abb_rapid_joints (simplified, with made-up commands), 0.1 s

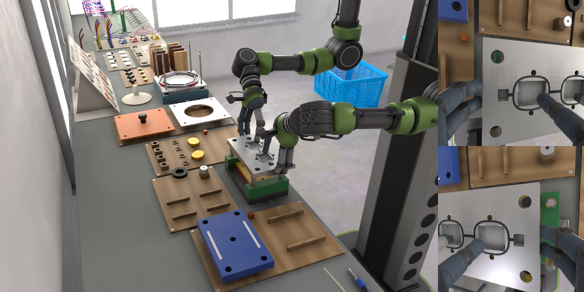R joints 6 -7 103 60 -92 83, 455 -113 140, 19 33 -92, 6 -94 -33, 63, tips 0 -40 145, 12 39 146, -12 40 146. L joints -10 -6 103 56 -79 92, 455 27 137, 19 -31 -93, -5 -95 30, 62, tips 0 40 145, 12 -39 147, -12 -39 147. Torso joints 784. Base. Camera 884 830 737, -28 -81 -52, -94 34 -3
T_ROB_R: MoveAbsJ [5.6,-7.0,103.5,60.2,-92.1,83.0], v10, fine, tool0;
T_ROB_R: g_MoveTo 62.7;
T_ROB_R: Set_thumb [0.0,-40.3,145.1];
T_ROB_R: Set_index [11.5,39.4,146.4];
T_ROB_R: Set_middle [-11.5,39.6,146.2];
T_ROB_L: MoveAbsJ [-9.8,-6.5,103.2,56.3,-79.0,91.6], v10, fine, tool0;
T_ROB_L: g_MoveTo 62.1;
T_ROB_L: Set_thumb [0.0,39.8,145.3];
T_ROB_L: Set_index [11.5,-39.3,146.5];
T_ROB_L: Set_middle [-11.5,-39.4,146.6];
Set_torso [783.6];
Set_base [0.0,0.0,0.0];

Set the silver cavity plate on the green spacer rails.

T_ROB_R: MoveAbsJ [9.3,-6.5,102.8,61.4,-95.7,80.9], v150, fine, tool0;
T_ROB_R: g_MoveTo 47.4;
T_ROB_R: Set_thumb [0.0,-40.5,145.2];
T_ROB_R: Set_index [11.5,7.4,138.6];
T_ROB_R: Set_middle [-11.5,8.9,139.2];
T_ROB_L: MoveAbsJ [-14.7,-5.5,102.1,56.8,-74.7,93.6], v200, fine, tool0;
T_ROB_L: g_MoveTo 47.2;
T_ROB_L: Set_thumb [0.0,40.1,145.3];
T_ROB_L: Set_index [11.5,-10.1,140.5];
T_ROB_L: Set_middle [-11.5,-7.4,138.5];
Set_base [-0.2,-0.1,0.0];
